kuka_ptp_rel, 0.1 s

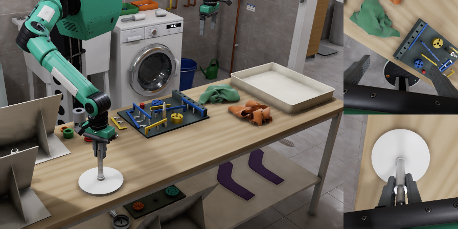R joints 87 61 -118 60 -75 63 81, 614 -639 131, 0 0 -100, -100 -7 0, 19. L joints 98 31 -86 85 96 -98 55, 653 148 416, 0 0 -100, 0 -100 0, 110. Torso joints 761. Base. Camera 1459 -1650 1017, -42 77 -48, 87 50 4

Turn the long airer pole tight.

R: PTP_REL {A1 0.02, A2 0.04, A3 -0.07, A4 -0.06, A5 0.37, A6 -0.13, A7 11.00}
R: GRIP(0.0)
